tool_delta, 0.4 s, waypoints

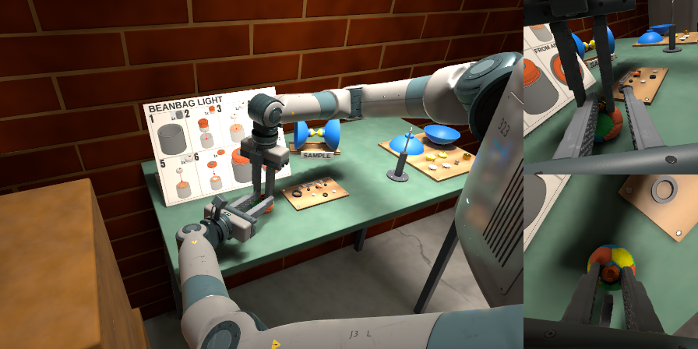R 14 568 762, -1 100 0, 81 0 -59, 29. L 14 549 722, 58 12 80, 81 0 -59, 34. Base. Camera 616, 1 55 84, 100 -2 0

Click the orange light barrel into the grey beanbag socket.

R501501510499501500487 L500500500500500500500 B500500500
